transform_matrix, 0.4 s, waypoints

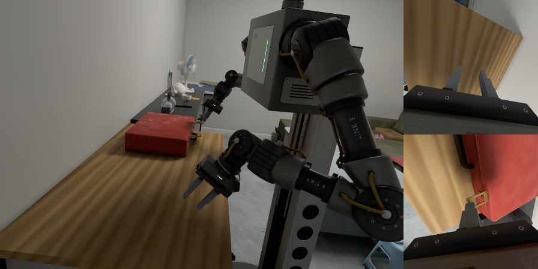R 205 -642 112, 42 -6 -90, 89 -13 43, 0. L 322 251 119, 57 -9 -82, 81 -12 57, 40. Base. Camera 398 898 520, -11 -94 -31, -99 9 10
right matrix: 0.144 0.894 0.424 0.205 0.990 -0.130 -0.062 -0.642 0.000 0.428 -0.904 0.112; gripper: 0.000
left matrix: 0.152 0.810 0.567 0.322 0.988 -0.125 -0.086 0.251 0.001 0.573 -0.819 0.119; gripper: 0.040
base: 0.000 0.000 0.000

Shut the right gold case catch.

right matrix: 0.143 0.873 0.465 0.203 0.990 -0.128 -0.065 -0.641 0.003 0.470 -0.883 0.102
left matrix: 0.151 0.810 0.567 0.322 0.988 -0.125 -0.086 0.251 0.001 0.573 -0.819 0.119
base: 0.000 0.000 0.001
